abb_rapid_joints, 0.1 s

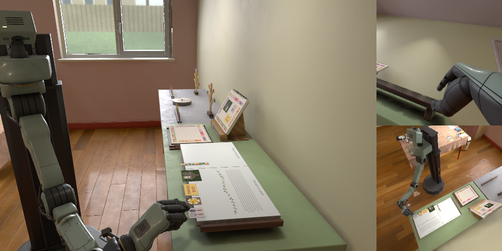R joints -15 44 52 105 -81 -74, 653 419 33, -24 91 -35, 11 38 92, 16, tips 20 32 148, 20 81 150, 8 52 90, -14 48 79. Torso joints 371. Base. Camera 1277 164 559, -86 38 -34, 40 92 1
MoveAbsJ [-14.8,44.1,52.4,105.1,-81.0,-74.4], vmax, fine, tool0;
g_MoveTo 15.9;
Set_thumb [19.5,31.7,148.3];
Set_index [20.2,81.2,150.3];
Set_middle [7.8,52.2,89.6];
Set_ring [-13.5,48.4,79.5];
Set_torso [371.2];
Set_base [0.0,0.0,0.0];

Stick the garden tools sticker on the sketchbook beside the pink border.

MoveAbsJ [-14.8,44.2,52.4,104.6,-80.9,-74.3], vmax, fine, tool0;
Set_thumb [19.6,31.7,148.4];
Set_index [19.9,81.6,150.2];
Set_middle [7.7,52.3,89.7];
Set_ring [-13.5,48.3,78.9];
